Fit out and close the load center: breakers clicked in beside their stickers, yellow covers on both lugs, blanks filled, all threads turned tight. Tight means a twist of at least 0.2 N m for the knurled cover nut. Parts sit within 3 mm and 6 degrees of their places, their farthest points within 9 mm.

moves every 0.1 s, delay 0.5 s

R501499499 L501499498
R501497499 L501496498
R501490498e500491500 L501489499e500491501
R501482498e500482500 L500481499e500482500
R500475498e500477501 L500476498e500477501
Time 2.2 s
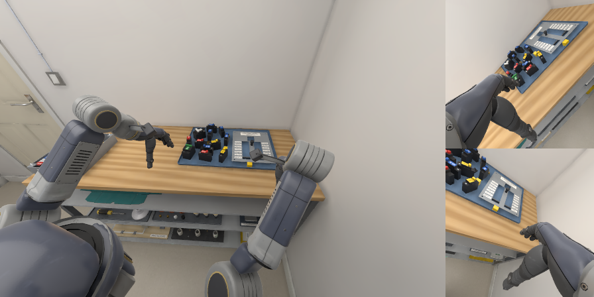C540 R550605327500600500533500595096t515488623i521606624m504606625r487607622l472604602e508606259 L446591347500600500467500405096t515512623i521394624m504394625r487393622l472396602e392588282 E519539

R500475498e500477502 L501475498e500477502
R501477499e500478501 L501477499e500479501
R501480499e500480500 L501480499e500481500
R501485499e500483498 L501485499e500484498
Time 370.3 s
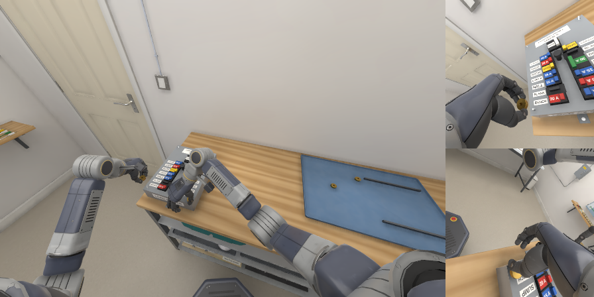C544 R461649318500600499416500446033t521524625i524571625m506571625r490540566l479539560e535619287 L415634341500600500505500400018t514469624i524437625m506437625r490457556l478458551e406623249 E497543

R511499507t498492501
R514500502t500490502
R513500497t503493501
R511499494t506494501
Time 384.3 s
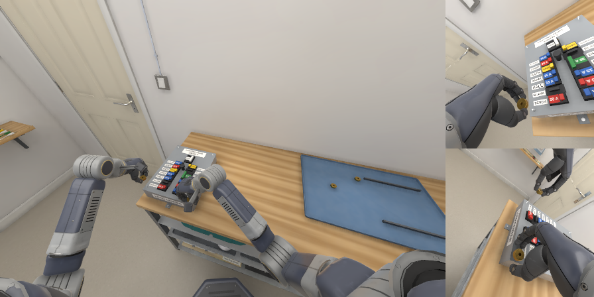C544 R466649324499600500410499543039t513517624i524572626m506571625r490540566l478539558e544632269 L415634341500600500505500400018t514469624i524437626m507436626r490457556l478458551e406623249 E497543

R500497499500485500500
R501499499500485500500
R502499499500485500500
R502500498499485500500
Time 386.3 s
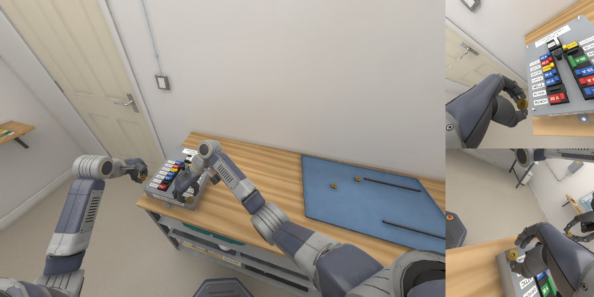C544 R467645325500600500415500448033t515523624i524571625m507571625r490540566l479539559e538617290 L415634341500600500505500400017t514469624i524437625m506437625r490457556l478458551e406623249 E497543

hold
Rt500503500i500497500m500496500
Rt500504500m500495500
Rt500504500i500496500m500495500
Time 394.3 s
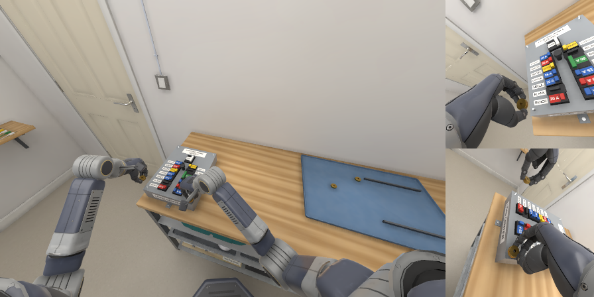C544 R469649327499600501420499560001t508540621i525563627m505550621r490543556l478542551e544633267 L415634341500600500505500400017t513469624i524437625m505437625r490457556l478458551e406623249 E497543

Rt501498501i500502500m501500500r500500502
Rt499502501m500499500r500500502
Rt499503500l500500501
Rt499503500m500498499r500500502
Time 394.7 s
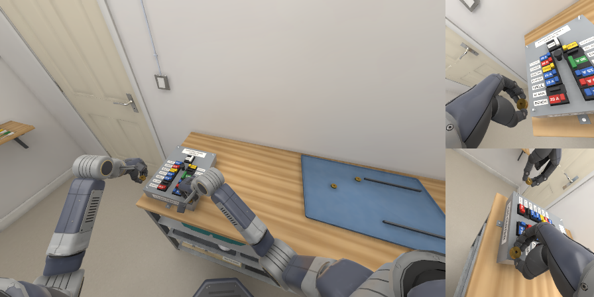C544 R467649325500600500419500559031t514524623i524568625m505571626r490541561l479540556e543633267 L415634341500600500505500400017t513469624i524437625m505437625r490457556l478458551e406623248 E497543

hold
Rr500500502l501500501
Lt502489497m501505499
Rt500501500l501499501
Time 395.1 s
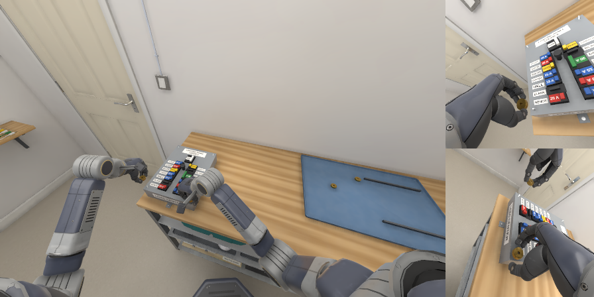C544 R468649325500600500419500559039t516519624i524572625m506574626r490541564l478540558e544633267 L415634341500600500505500400017t513469624i524437625m505437625r490457556l478458551e406623249 E497543

hold
R501499500500491500500
R501500499500474500500
R501499499500461500500
R501499500500456500500
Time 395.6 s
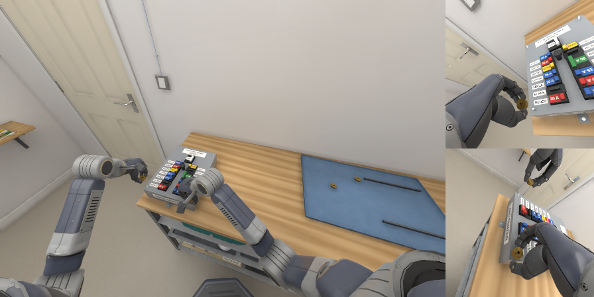C544 R468649325500600500419500559036t515521624i524572625m506572625r490541566l479540559e544633267 L415634341500600500505500400018t514469624i524437625m506437625r490457556l478458551e406623249 E497543

R501499500500455501500
R501499499500455501500
R501499499500455501500
R501499499500455500500
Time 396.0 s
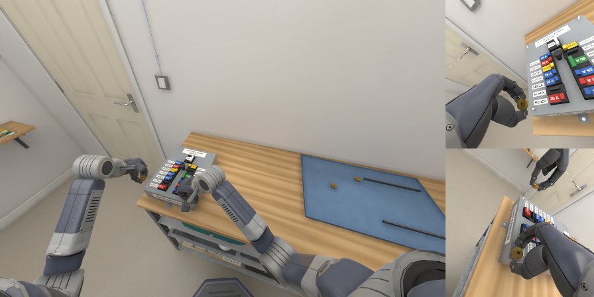C544 R468650325500600500407500537035t516522624i524572625m506572625r490541566l479539560e544630272 L415634341500600500505500400018t514469624i524437625m506437626r490457556l478458551e406623249 E497543

R501499499500464500500
R501499499500482501500
R501499499500495501500
hold
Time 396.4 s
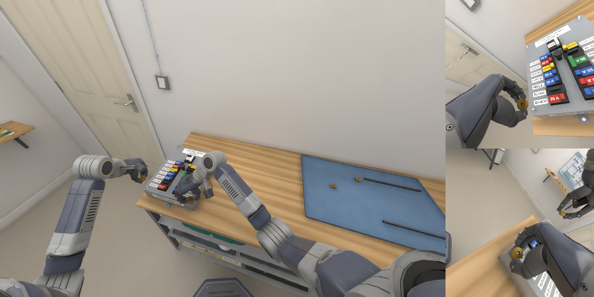C544 R468649325500600500405500470035t516522624i524572625m506572625r490541566l479539560e540621285 L415634341500600500505500400018t514469624i524437625m506437626r490457556l478458551e406623249 E497543

hold
R501500499501509500500
R501500499500515500500
R501499498500511500500
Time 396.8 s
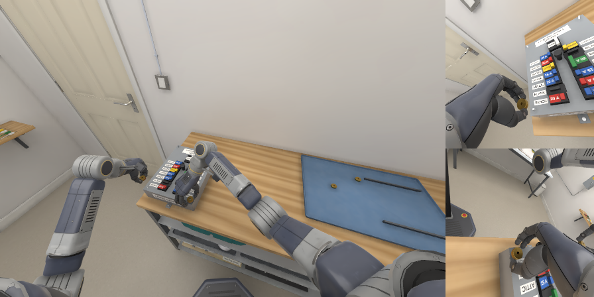C544 R468649325500600499425499434035t516522624i524572625m506572625r490541566l479539560e537614292 L416634341500600500505500400018t514469624i524437625m506437626r490457556l478458551e407623249 E497543

R501499499
Lt503489497m499506497
R501500499500500500500
Rt499503500i500497500m500497500
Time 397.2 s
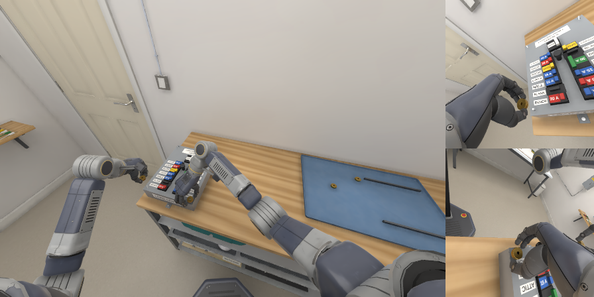C544 R468649325500600500420500440035t516522624i524572625m506572625r490541566l479539560e538617290 L416634341500600500505500400018t514469624i524437625m506437626r490457556l478458551e406623249 E497543

R501499498t499504500i500496500m500496500
Ri500496500m500496500
Rt500503500i500496500m500496500
Rt500503500i500496500m500496500
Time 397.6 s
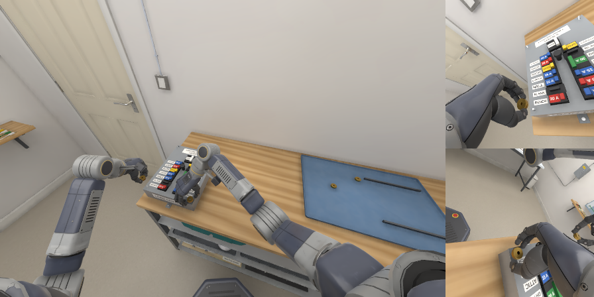C544 R468649325500600500416500446035t516522624i524572625m506572625r490541566l479539560e538618289 L415634341500600500505500400018t515469624i524437625m506437625r490457556l478458551e406623249 E497543

Rt500503500i500496500m500496500
Rt500503500i500496500m500496500 Lt500489497m501504499
Rt500503500i500496500m500496500
Rt500499500i500496500m500501500
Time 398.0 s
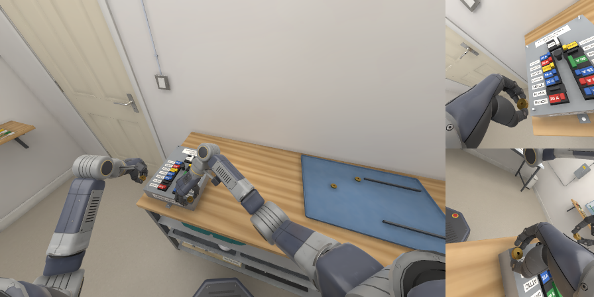C544 R468649325500600500416500446028t515525624i524568625m506568625r490541566l479539560e538618289 L415634341500600500505500400017t515469624i524437625m505438625r490457556l478458551e406623249 E497543

Ri500496500m500501500
Rt501506499i499498499m500497499
Rt502519495i498493497m500490497r500500498l500500498
R502500499t502521494i498492497m500490496r500500497
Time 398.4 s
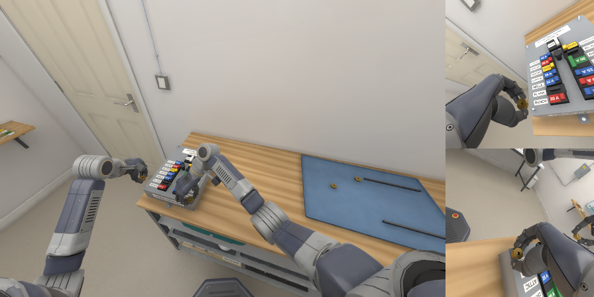C544 R468649325500600500416500446021t515528624i524563625m506564625r490541566l479539560e538618289 L415634341500600500505500400018t515469624i524437625m506437625r490457556l478458551e406623249 E497543

R502500499500501500500i499491497l501500497
R501499499500507500500t502521493i498490497m499489496r500500497
R501499499500514500500t502523492i498489496m499488495r500500497l501501497
R501499499500517500500
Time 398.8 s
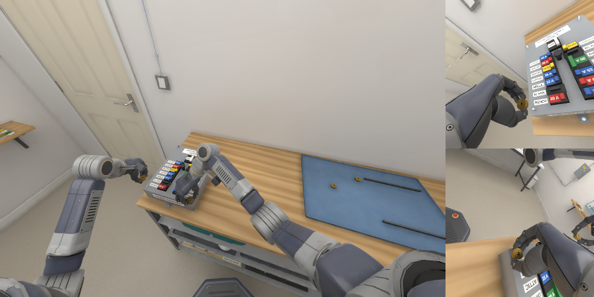C544 R468649325500600500416500446018t515529624i524561625m506563625r490541566l479539559e538618289 L415634341500600500505500400018t514469624i524437625m506437626r490457556l478458551e406623249 E497543

R501499499500515500500t504525491i498489496m499487494r499500497l500500498
R501499499500509500500t506528489i498488495m499485493r499500497l500500498
Rt508531487i498487495m499483492l500500498
R501499500501501500500t509532486i497486495r500501497l500501498
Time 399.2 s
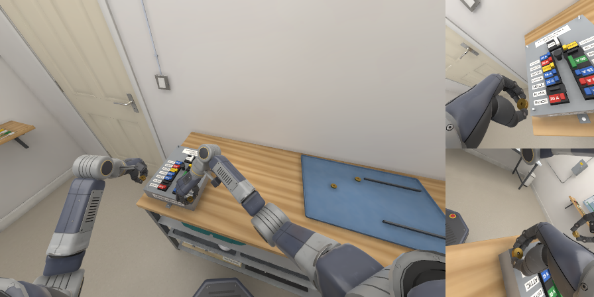C544 R468649325500600500411500455016t514530624i523560625m506563625r491541562l480539556e540620287 L415634341500600500505500400018t514469624i524437625m506437626r490457556l478458551e406623249 E497543

Rm500483492l500501498
Ri497486494
R500499499500501501500
R500499499500507500500t509531487i497485494r500501499l500501499
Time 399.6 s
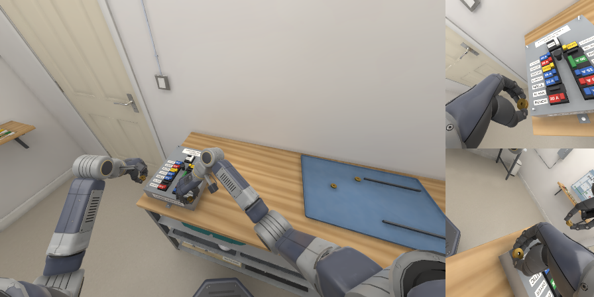C544 R468649324500600499405500468015t511531624i524559624m505563625r490540559l479540553e541622284 L415634341500600500505500400018t514469624i524437625m506437626r490457556l478458551e406623249 E497543

R500499499500514500500
R500499499500517500500
R500499500500516500500t511532486r499501499
R500499500500510500500
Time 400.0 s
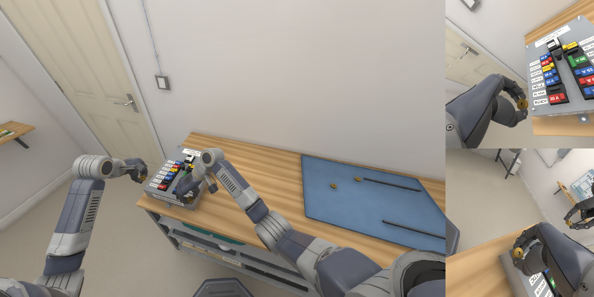C544 R468649325500600500405500469015t512531624i525559625m506563625r490541557l479541552e541623284 L415634341500600500505500400018t514469624i524437625m506437626r490457556l478458551e406623249 E497543

hold
Rt516532486m499482491r500501500
Lm500506498
R500499501501502500500
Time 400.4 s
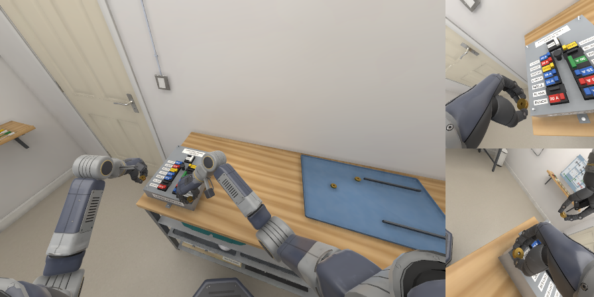C544 R467649325500600499401500489014t509531623i524558624m506563625r490542556l478542551e543626280 L415634341500600500505500400018t514469624i524437625m506437626r490457556l478458551e406623249 E497543

R500499502501508500500
R500499502501514500500t517532485
R501499502501518501500
R501499503500517501500t519532485
R501499503500511500500
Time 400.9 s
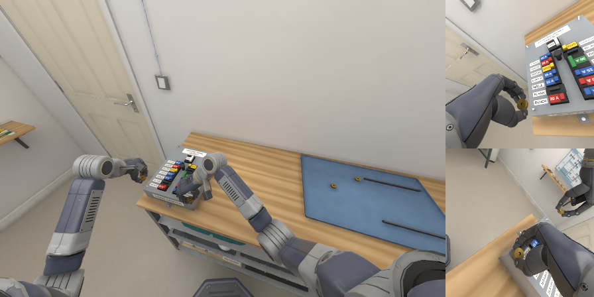C544 R467649324500600499400500492014t508531623i524558624m506563625r490543556l478542551e543626279 L415634341500600500505500400018t514469624i524437625m506437626r490457556l478458551e406623249 E497543

hold
R501499503501503500500
Rt519533485i496486494m499481491
hold
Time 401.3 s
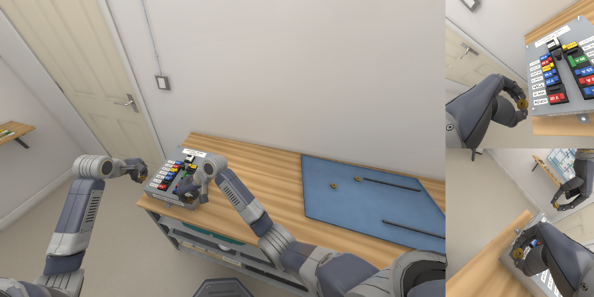C544 R467650325499600500401499511014t508531623i524558624m506563625r490543556l478542551e544629275 L415634341500600500505500400018t514469624i524437625m506437626r490457556l478458551e406623249 E497543

R501500500500500500500t520533485
hold
hold
hold
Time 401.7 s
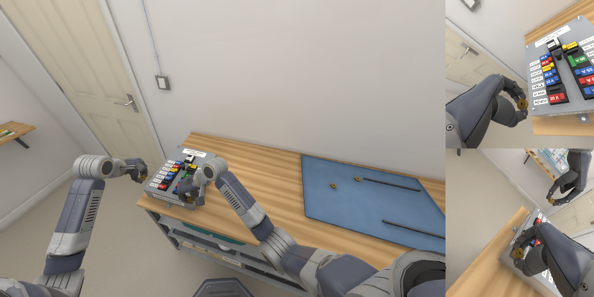C544 R467650325500600500401500516014t509531623i525558624m506563625r490543556l478542551e544629275 L415634341500600500505500400018t514469624i524437625m506437626r490457556l478458551e406623250 E497543

R501499499500500500500
Rt496528487i497486495m500481492
Rt491512495
Rt491511494
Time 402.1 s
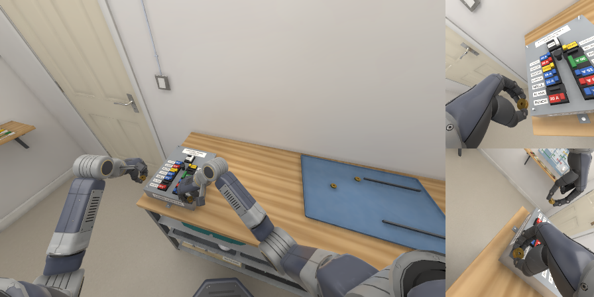C544 R467650324500600499401500515014t510531623i524558624m505563625r490543556l478542551e544629275 L415634341500600500505500400018t514469624i524437625m506437626r490457556l478458551e406623249 E497543

Rt492512493i498485494m499485493
Rm499484492
Rt495511493i498485494
Rt494504496i499490496m502488494r500499501l500500501
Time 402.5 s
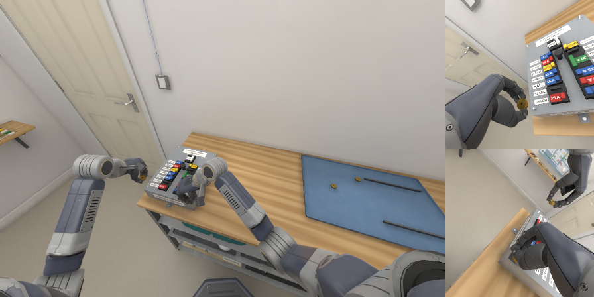C544 R467649324499600499401499514000t528551617i522556624m506558624r490543556l478542551e545629274 L416634341500600500505500400018t514469624i524437625m506437626r490457556l478458551e407623249 E497543

Rt491487503i501503500m503500498r500498504l501497503
Rt489472506i501515502m503511500r500499506l501498505
Rt489468507i502518503m501514501r500498508l501498507
Rt486463508i502513502m501514501
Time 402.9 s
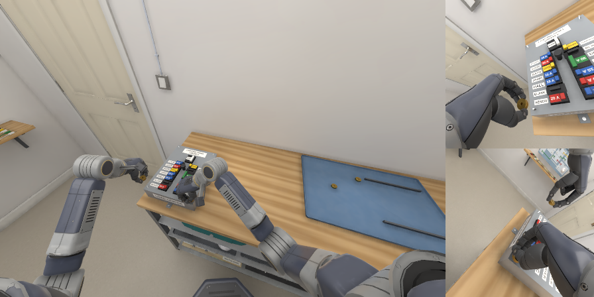C544 R467649324499600499401499514000t526551617i521556625m503557625r490543556l478542551e545629274 L416634341500600500505500400018t514469624i524437625m506437626r490457556l478458551e407623249 E497543

Rt485465506i502505500m500507501r500499504
Rt494488501m500501500r500500502l500500502
Rt501503500i501499499
R499494499501502500500t503509500
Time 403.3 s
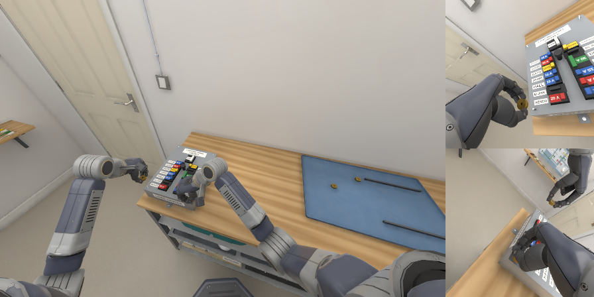C544 R467649323499600499401499514002t525546617i521564626m506563624r490541560l479539555e545629274 L416634341500600500505500400018t514469624i524437625m506437626r490457556l478458551e407623249 E497543

R500485501501503500500t503508500i500499499
R501476501i500500499
R502471500t501502501
R501473499
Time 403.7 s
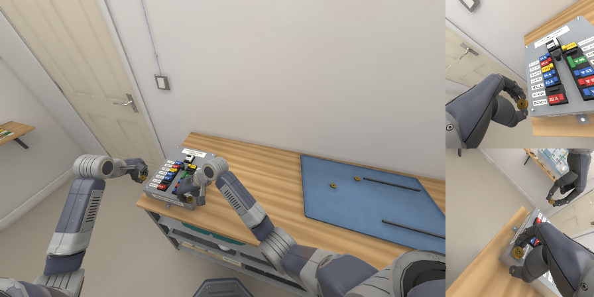C544 R467649324499600499401500515046t512512624i523573626m506573625r490540566l479539559e544629274 L415634341500600500505500400018t514469624i524437625m506437626r490457556l478458551e406623249 E497543

R501480499
R501489499t500501500
hold
hold
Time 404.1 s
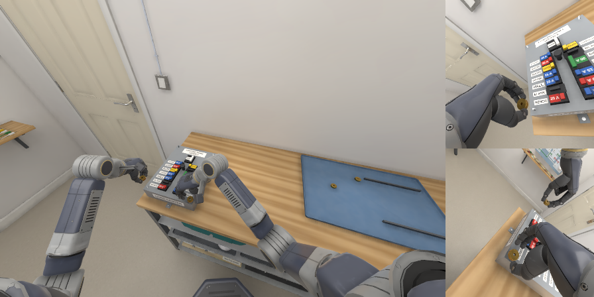C544 R467642325499600500402499518036t515521624i524572625m506572625r490540566l478539560e543627278 L415634341500600500505500400018t514469624i524437625m506437626r490457556l478458551e406623249 E497543

hold
L500507499
L499516498
L498522498
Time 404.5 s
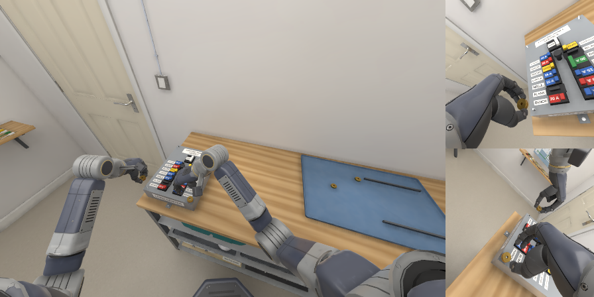C544 R468635325500600500402500517035t515522625i524572625m506572625r490540566l478539560e541625280 L415634341500600500505500400018t514469624i524437625m506437626r490457556l478458551e406623249 E497543

L499523498
L500519498
L501515499
L501511499
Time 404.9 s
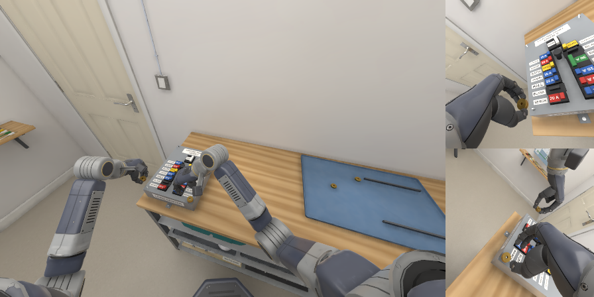C544 R468635325500600500402500517035t515522624i524572625m506572625r490540566l478539560e541625280 L415638341500600500505500400018t514469624i524437625m506437626r490457556l478458551e408624247 E497543

L501507499
L501506499
hold
hold
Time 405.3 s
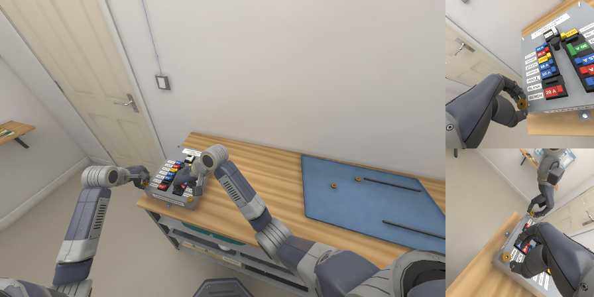C544 R468635325500600500402500517035t515522624i524572625m506572625r490540566l478539560e541625280 L414646340500600500505500400018t514469624i524437625m506437626r490457556l478458551e412628244 E497543

hold
Lt501492498i499505499m500504498
Lt500497499i500502499m500502499
Lt500501500i500499500m500499500
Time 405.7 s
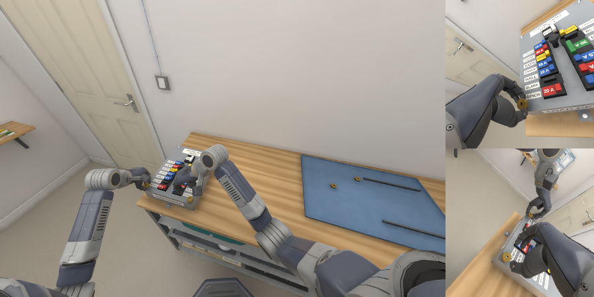C544 R467635325500600500402500517035t515522624i524572625m506572625r490540566l478539560e541625280 L414649341500600500505500400018t515469624i524437625m506437625r490457556l478458551e413628243 E497543

Lt500503500i500498500m500498500
Lt500504500i499497500m500497500
Lt500505500i499496500m500496500
Lt500506500i499494499m500493500r500501502l500502504
Li500495500r500502506l500501503
Li500497500m500497500r500501505l501502506
Lr500501503
